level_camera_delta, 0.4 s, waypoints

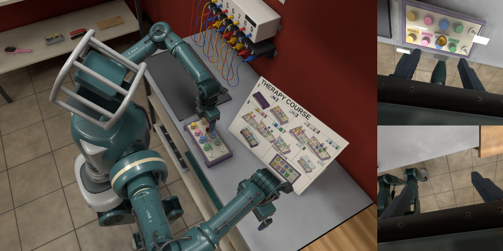R 193 889 286, 0 100 0, 45 0 -89, 110. L 72 964 671, 0 100 0, 47 0 -89, 70. Base. Camera 1937, 0 83 56, 100 0 0

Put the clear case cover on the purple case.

R500500500 L453458476500500500500 B500500500
